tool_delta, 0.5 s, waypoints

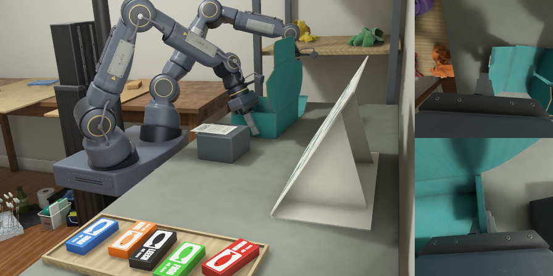R 128 413 1295, 36 91 -20, -48 0 -88, 9. L 302 375 1637, 0 100 0, -47 0 -88, 0. Base. Camera 1237, -2 31 95, 100 6 0

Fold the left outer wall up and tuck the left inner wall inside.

R500498503500500500497 L500521484499500499501 B500500500
